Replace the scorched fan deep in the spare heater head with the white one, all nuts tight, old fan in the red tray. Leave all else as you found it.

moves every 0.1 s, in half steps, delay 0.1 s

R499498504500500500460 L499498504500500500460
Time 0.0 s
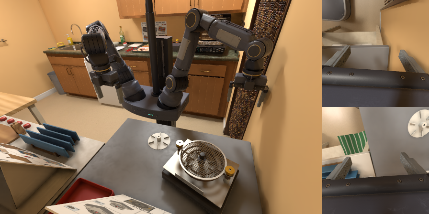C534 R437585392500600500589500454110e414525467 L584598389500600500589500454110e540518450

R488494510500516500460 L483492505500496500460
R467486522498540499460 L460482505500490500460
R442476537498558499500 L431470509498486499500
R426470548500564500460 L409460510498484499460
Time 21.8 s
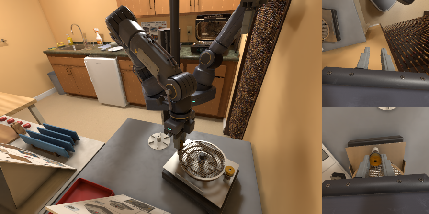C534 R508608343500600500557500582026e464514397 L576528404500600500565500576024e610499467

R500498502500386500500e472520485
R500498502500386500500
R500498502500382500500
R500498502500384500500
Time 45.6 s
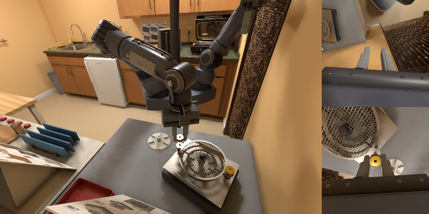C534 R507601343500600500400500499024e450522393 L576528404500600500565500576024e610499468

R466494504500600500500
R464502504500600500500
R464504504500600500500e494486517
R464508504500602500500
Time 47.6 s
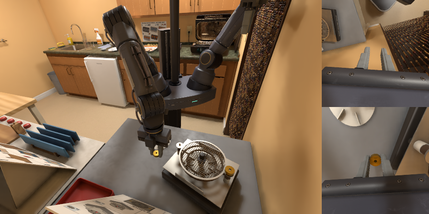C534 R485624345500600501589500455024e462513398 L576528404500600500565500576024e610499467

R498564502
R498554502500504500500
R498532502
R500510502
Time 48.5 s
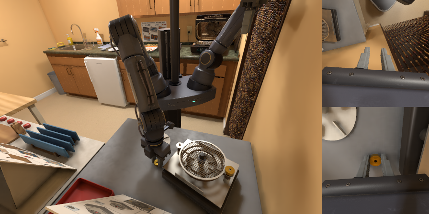C534 R485638345500600500576500435024e466519392 L576528404500600500565500576024e610499467

hold
hold
hold
hold
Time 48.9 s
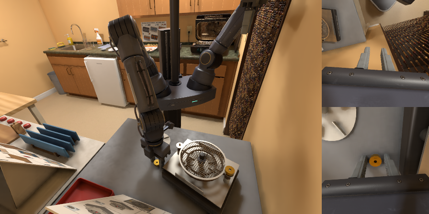C534 R485638345501600500576500435038e465519392 L576528404500600500565500576024e610499467

R500486502
R500464502
R502436500500504500500
R504410500500512500500
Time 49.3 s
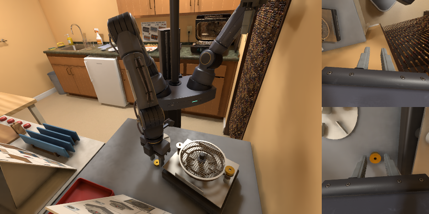C534 R485633345501600500576500435038e465517394 L576528404500600500565500576024e610499467

R511396495500522500500
R523394489500532500500
R538402481500540502500
R553412474500542500500e527490509
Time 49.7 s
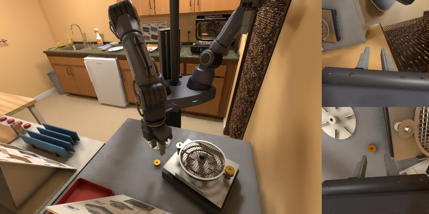C534 R488612343500600499563499422038e465509402 L576528404500600500565500576024e610499467

R570432466502542500500
R582458458502542500500
R593478451500542500500
R595488451498542500500
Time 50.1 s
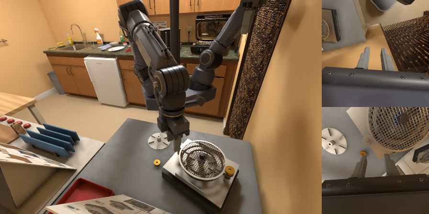C534 R504600335500600500536500407038e474509402 L576528404500600500565500576024e610499467

R593492451498542500500
R595492451500542500500
R591492451500540500500
R589492453498538498500
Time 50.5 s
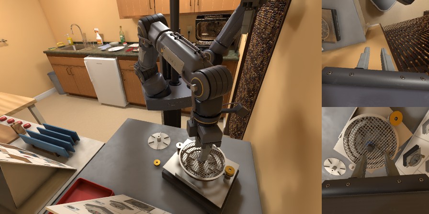C534 R524598324500600501506501400038e490519394 L576528404500600500565500576024e610499467

R580494458498538498500
R561494469498536500500
R543496475498534500500
R525496487500522498500
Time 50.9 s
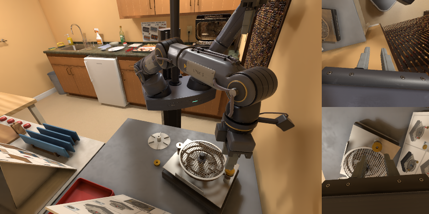C534 R539597316499600500479500402038e503537387 L576528404500600500565500576024e610499468

R508500497500508498500
hold
hold
hold
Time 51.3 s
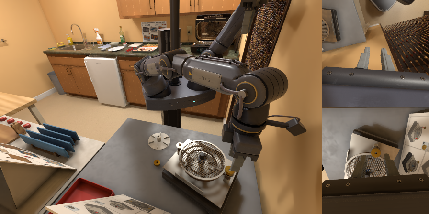C534 R542597314500600500472500404038e507546384 L576528404500600500565500576024e610499468

R496498502
R496506502
R496522502
R496536502
R496542502
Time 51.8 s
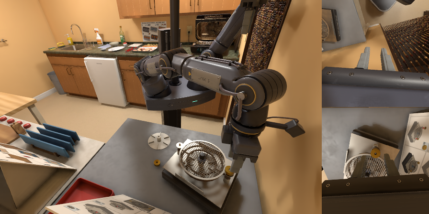C534 R542599314500600500472500404038e506545384 L576528404500600500565500576024e610499468

R496540502
R498530502
R498518502
hold
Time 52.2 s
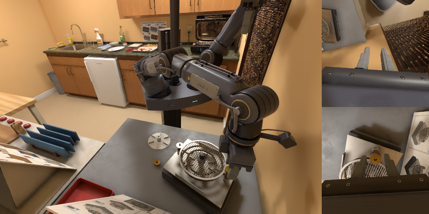C534 R541607314500600500472500404038e506545384 L576528404500600500565500576024e610499468

hold
hold
R498498502500500500462
hold
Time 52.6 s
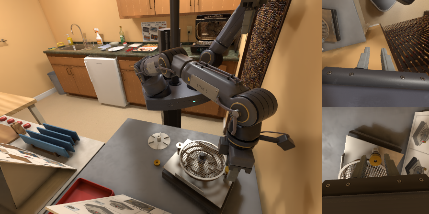C534 R541608314500600500472500404038e506545384 L576528404500600500565500576024e610499468

hold
hold
hold
hold
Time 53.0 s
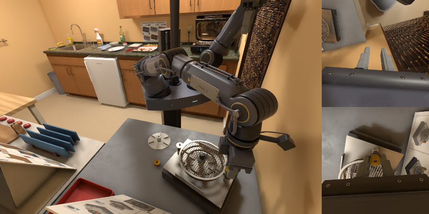C534 R541608314500600500472500404024e506545384 L576528404500600500565500576024e610499468

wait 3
R498498502500472500500
R498498502498442500500
R498498502498414500500
R498498502500394500500
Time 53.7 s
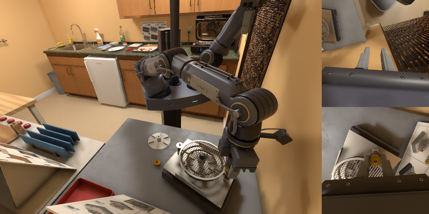C534 R541608314500600500499500400024e506545384 L576528404500600500565500576024e610499468

R498498502500386500500
R498498502500386500500
R498498500500386500500
R498498500500384500500
